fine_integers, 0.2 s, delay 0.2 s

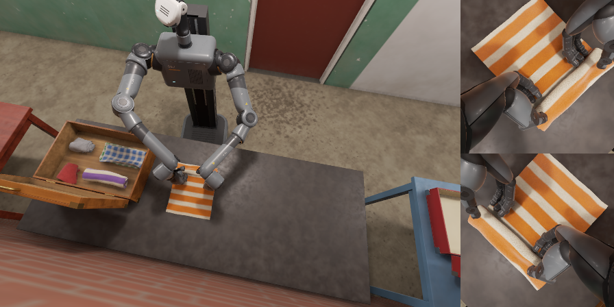R 558 4 804, -74 12 -67, 68 17 -72, 33, tips 17 22 123, 26 72 124, 6 70 124, -15 69 121. L 573 155 805, -74 -3 -67, -65 25 72, 33, tips 17 -22 124, 26 -72 125, 6 -71 124, -15 -71 122. Base. Camera 928 271 1999, -39 -1 -92, -8 100 3
55829,440,80384,-15734,-17721,5718,3260,1702,2197,12347,2583,7208,12424,560,7007,12446,-1455,6907,12149,57298,15550,80485,14743,-18789,-6287,3308,1713,-2162,12352,2577,-7172,12511,560,-7068,12440,-1472,-7110,12187,0,0,0

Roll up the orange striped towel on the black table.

56435,424,81538,-15805,-17760,5752,3643,1655,1974,12374,2583,7308,12424,560,7325,12427,-1538,7331,12093,57958,15411,81628,14737,-18790,-6298,3649,1724,-1974,12304,2577,-7272,12411,560,-7328,12438,-1453,-7315,12071,1,3,1
